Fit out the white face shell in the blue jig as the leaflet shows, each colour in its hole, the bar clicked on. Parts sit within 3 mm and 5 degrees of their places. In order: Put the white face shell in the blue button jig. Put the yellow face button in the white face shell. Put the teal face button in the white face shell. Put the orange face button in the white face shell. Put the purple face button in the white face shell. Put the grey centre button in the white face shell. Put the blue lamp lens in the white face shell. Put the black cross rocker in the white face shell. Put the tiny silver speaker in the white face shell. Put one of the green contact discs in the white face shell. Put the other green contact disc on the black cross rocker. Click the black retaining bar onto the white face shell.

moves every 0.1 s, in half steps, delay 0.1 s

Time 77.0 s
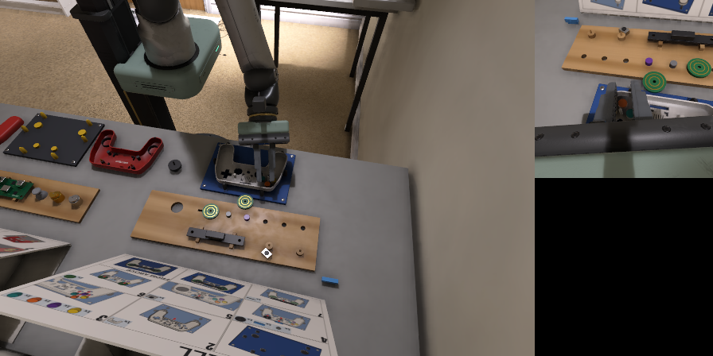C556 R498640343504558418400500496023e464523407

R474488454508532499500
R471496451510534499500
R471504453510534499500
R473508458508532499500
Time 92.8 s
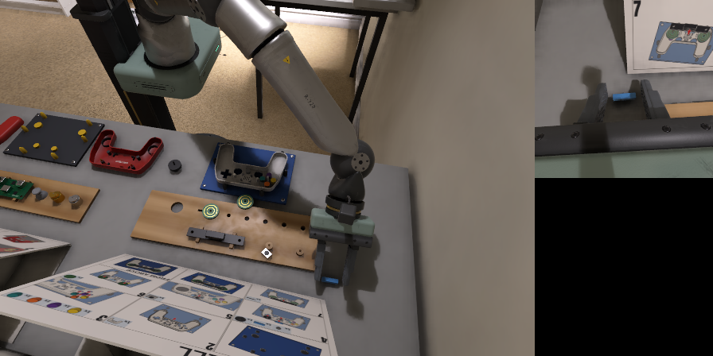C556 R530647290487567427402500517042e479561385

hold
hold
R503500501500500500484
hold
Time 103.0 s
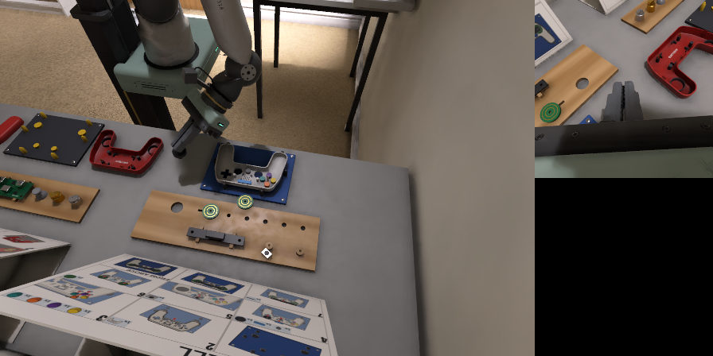C556 R449631359431558456446500584002e457516413

R587500482500528500500
R581504483500526500500
R567510486500522500500
R546526491498514501500
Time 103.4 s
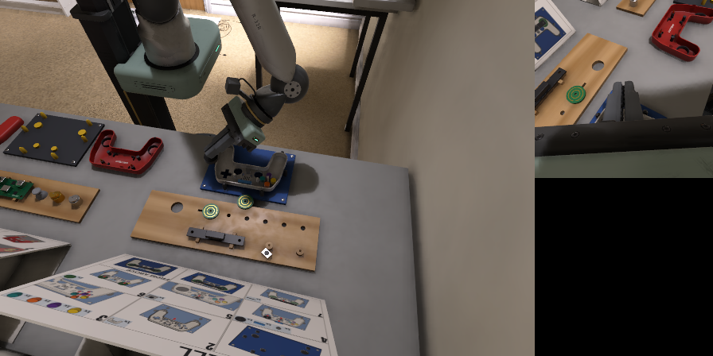C556 R467631356423558471465500594002e466525405

R525542494
R511544496
R504536499
R500520500
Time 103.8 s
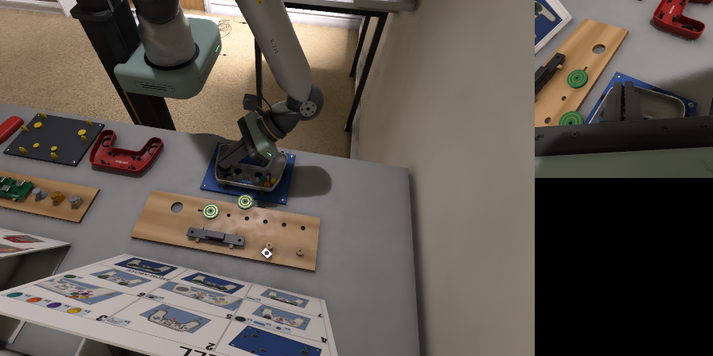C556 R473640354422557474469500595002e473534400

hold
hold
R500500500
R500502500
R500504500
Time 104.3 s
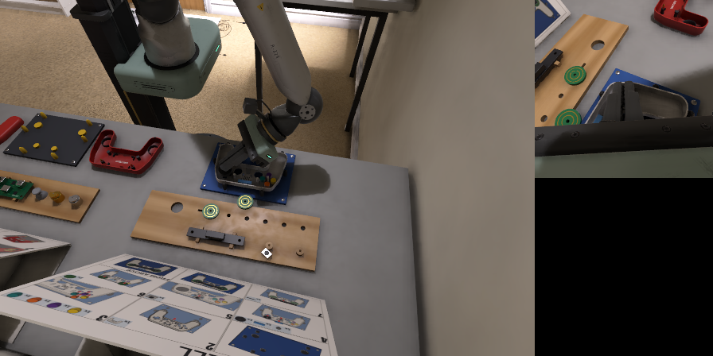C556 R473641355422557474469500595002e474535400

R500508500
R500510500
R500512500
R500510500
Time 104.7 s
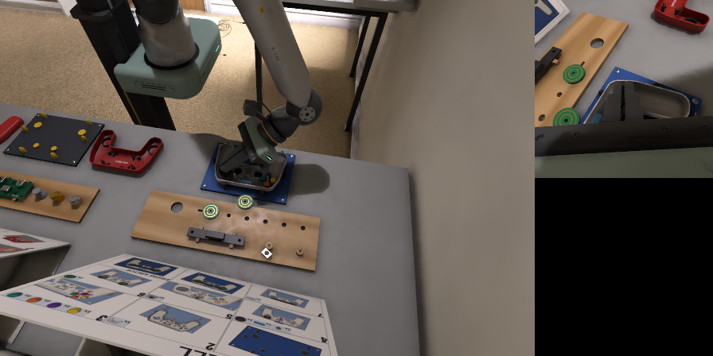C556 R473643354422557474469500595002e474536399

hold
hold
hold
hold
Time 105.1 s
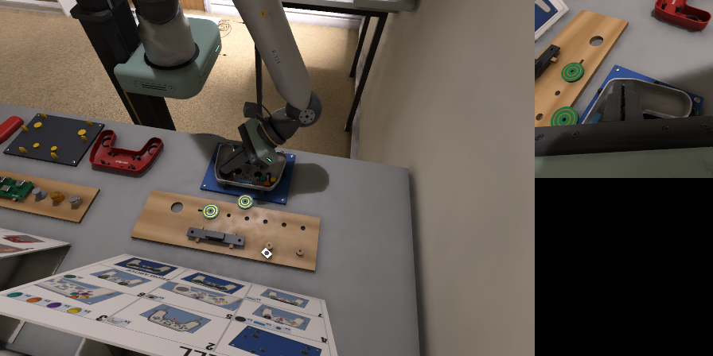C556 R473644354422557474469500595002e475537399

hold
hold
R500500500500500500511
hold
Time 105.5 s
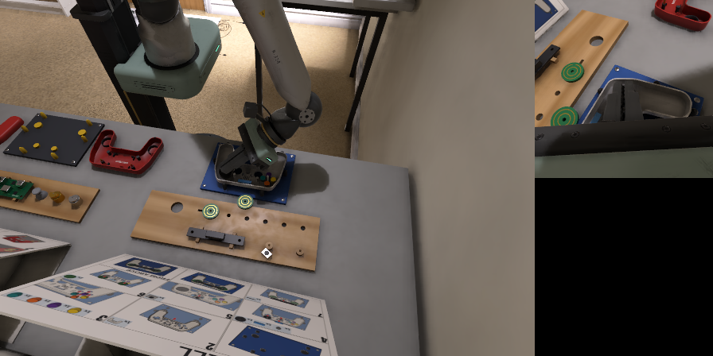C556 R473644354422557474469500595002e475537399

hold
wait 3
R501496497
R503478495
R505460490500498500517e481478506
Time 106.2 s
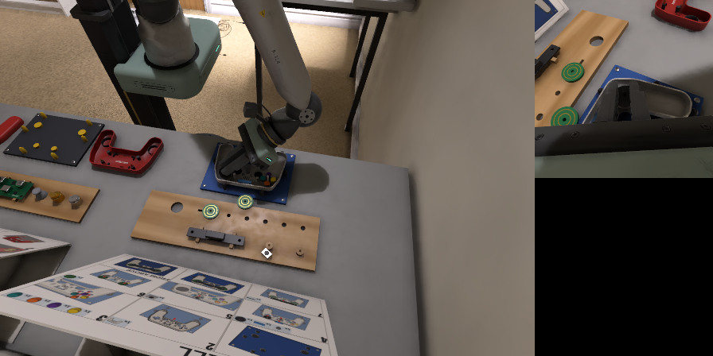C556 R473644354422557474469500595013e475536399

R513456470502492499500
R525464447500486500500
R537478427500480500500
R544492411500474500500
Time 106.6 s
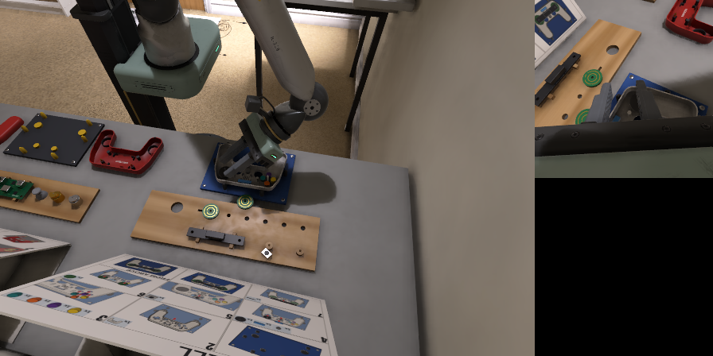C556 R476635348424558470463500593030e472533400

R545500407500474500500
R547500406500474500500
R547500406498474501500
R545502407498474501500
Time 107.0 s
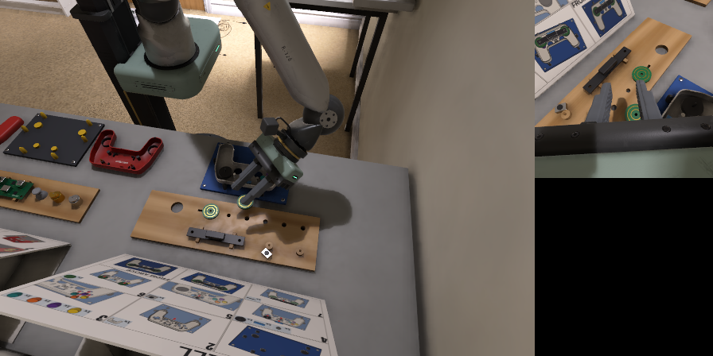C556 R485634328431558457447499585030e474539396

R543506414500474500500e504536473
R540512423499476498500
R528522444499482498500
R518530465
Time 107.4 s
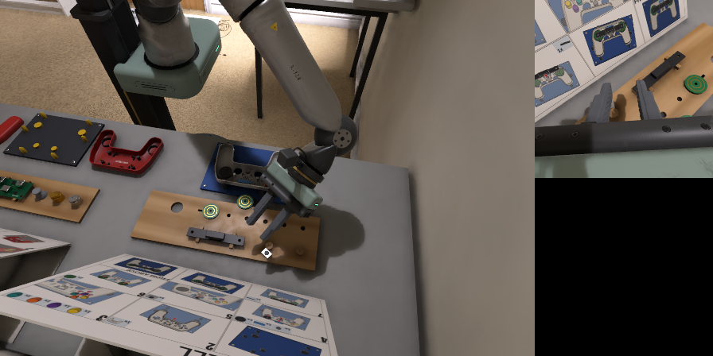C556 R495635309440557445432500574030e476548390

R510534480498496501500
R506534492
R502520499
R500506500
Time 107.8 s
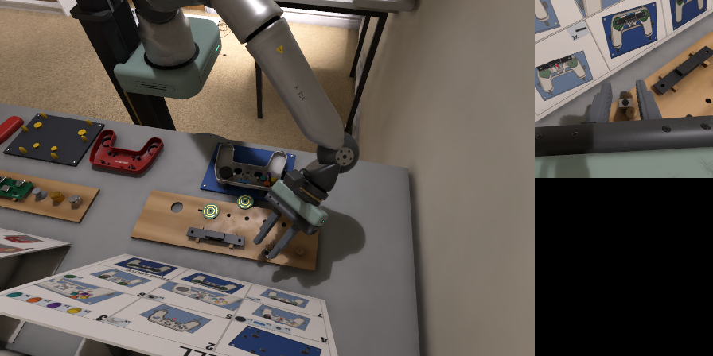C556 R497642304442557442429500571030e478554387

hold
hold
R500516500
R500530500
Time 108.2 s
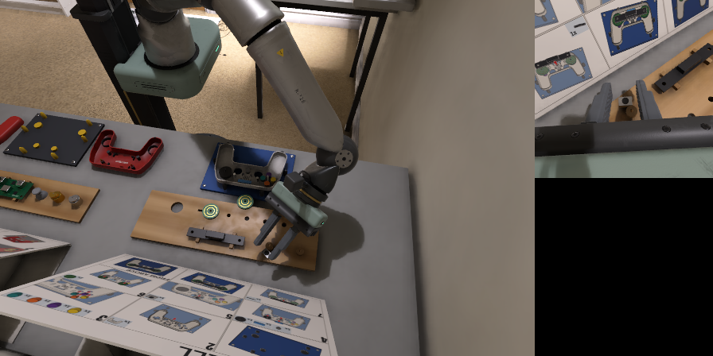C556 R497643304442557442429500571030e479555387

R500528500
R500514500
R500506500
hold
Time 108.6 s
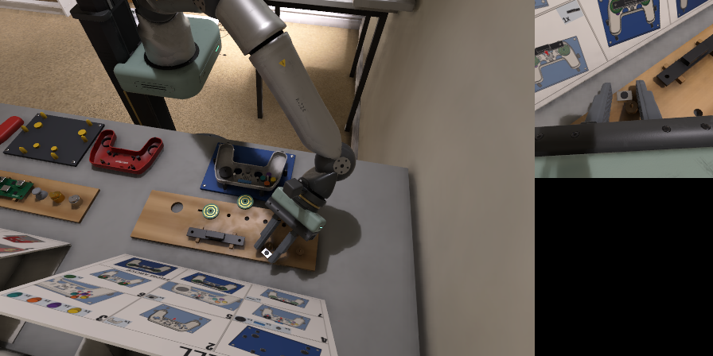C556 R497648304442557442429500571030e480558387

hold
R500500500500500500484
hold
hold
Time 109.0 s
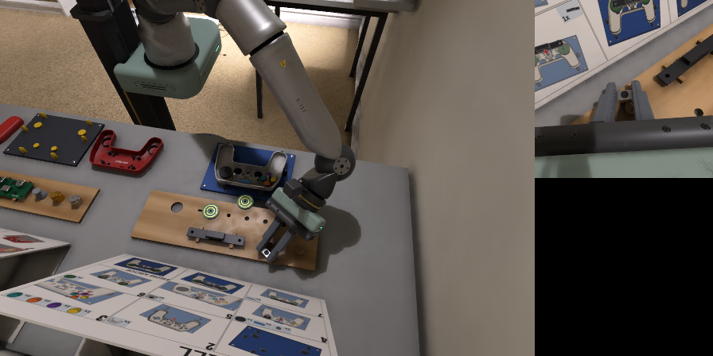C556 R497648304442557442429500571019e480558386

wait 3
R500480500
R500462500
R499448503e482464508
R497444509502498499500
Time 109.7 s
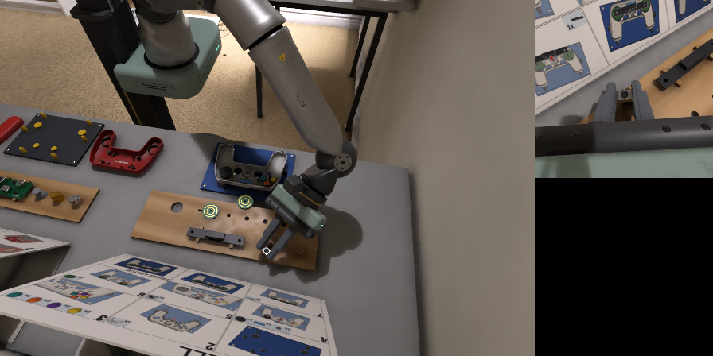C556 R497644304442557442429500570019e479555387

R493452523500492500500
R489470544500486500500
R484486565500476500500
R480494578500470500500
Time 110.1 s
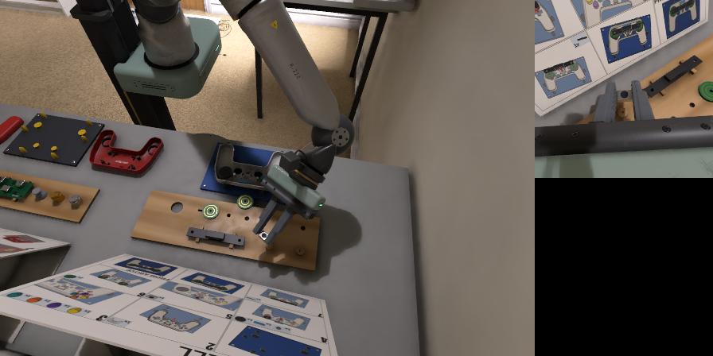C556 R496634309446557438425500566019e475544392

R479498587500468500500e468430551
R478500592502468499500
R476500592503468501500
R477500590501466502500
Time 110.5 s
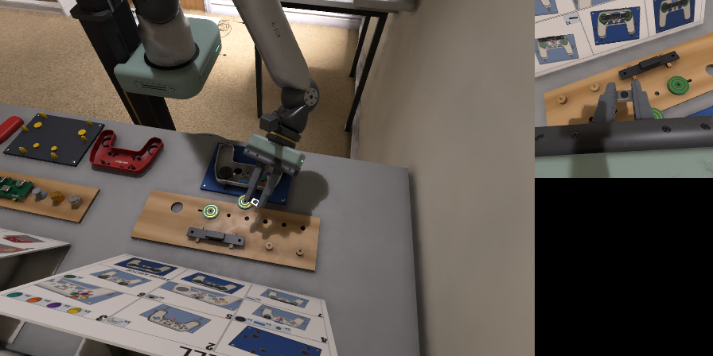C556 R491633328463557427411501546019e469528403

R480504578500468500500
R484510565502472499500
R490526546500484500500
R493540530500494500500
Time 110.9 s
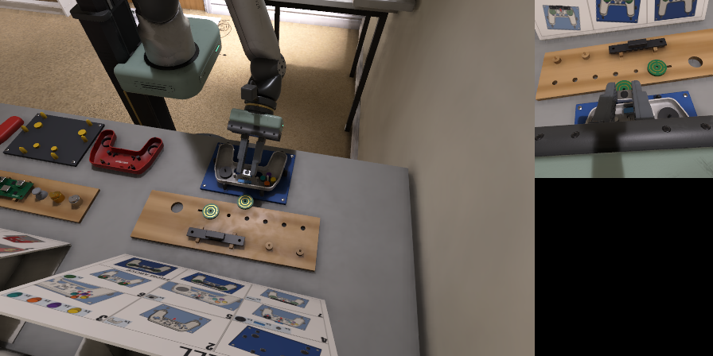C556 R487634345482557420403500523019e464519413

R497544516
R497538505e516526472
R500524500
hold
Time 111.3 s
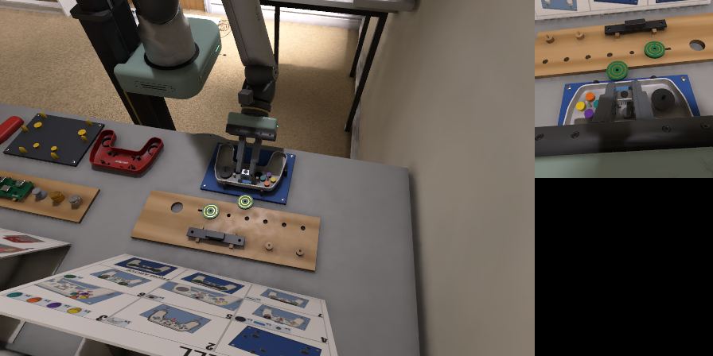C556 R486643350484557420402500520019e468524409

hold
hold
hold
R498502501
R498506501500498500500
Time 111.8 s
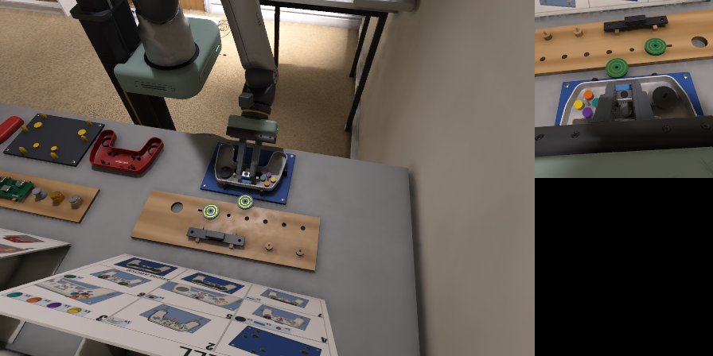C556 R486644350484557420402500520019e468524408

R500508500
R500510500
hold
hold
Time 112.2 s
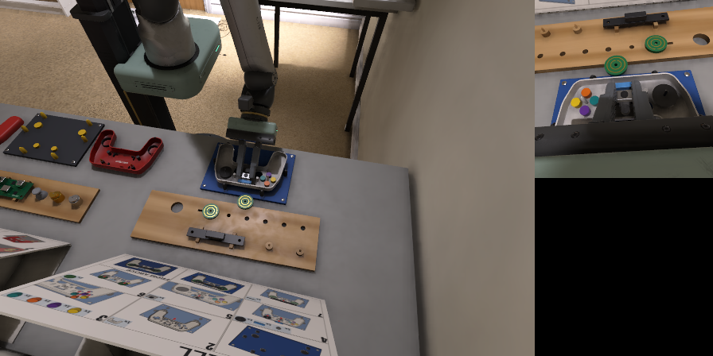C556 R486646350484557420402500519019e469526407

hold
R500500500500500500510
R500500500500500500505
hold
hold
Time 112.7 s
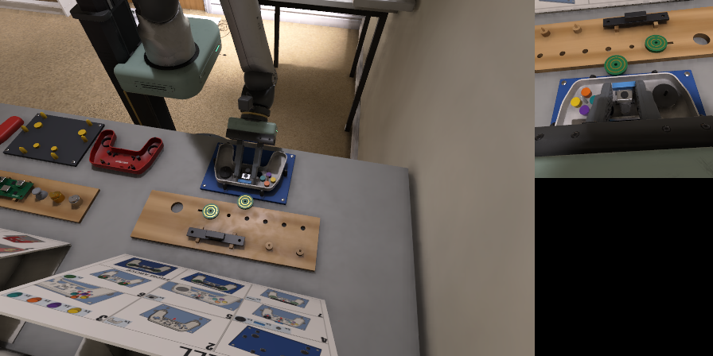C556 R486646350484557420402500519025e469526407

hold
hold
R501488497
R500466494
R499458477502500499524
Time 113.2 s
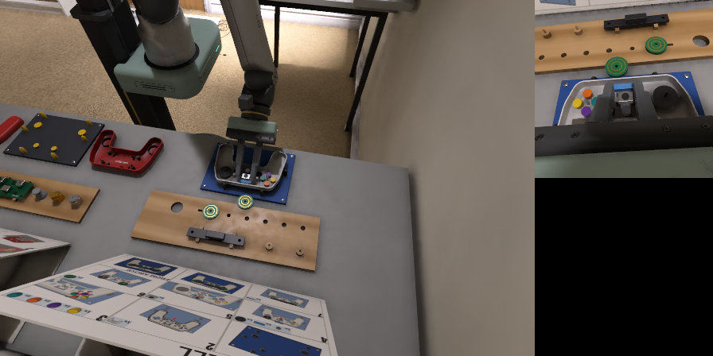C556 R486644349484557420402500519024e469525407

R499466452508500499500
R500484437512500498500
R499506441510502499500
R501524458506500498500
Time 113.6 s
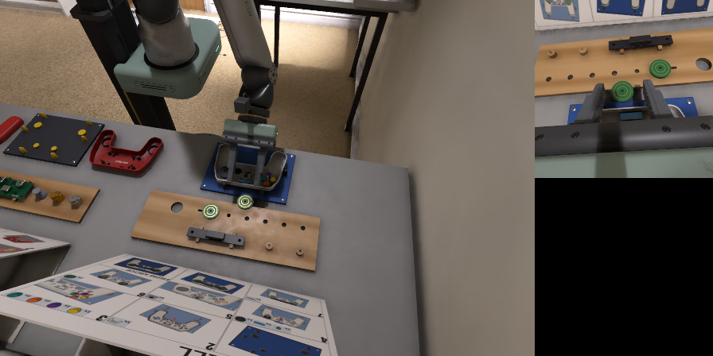C556 R486638339485562423402500520048e462520409

R501534478504500499500
R499526492
R499514498
hold
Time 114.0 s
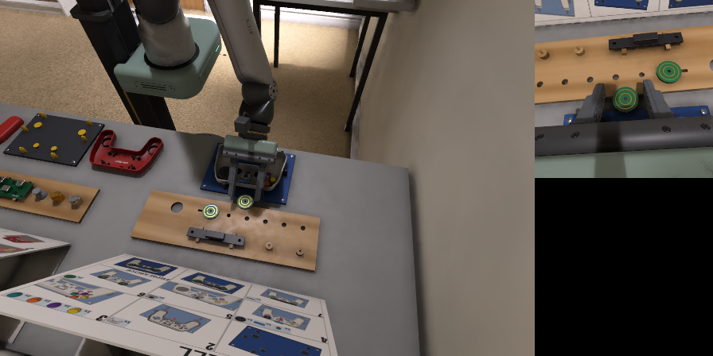C556 R486644334485564425402500520048e464525404

hold
hold
R500514500
R502528499
R502526499
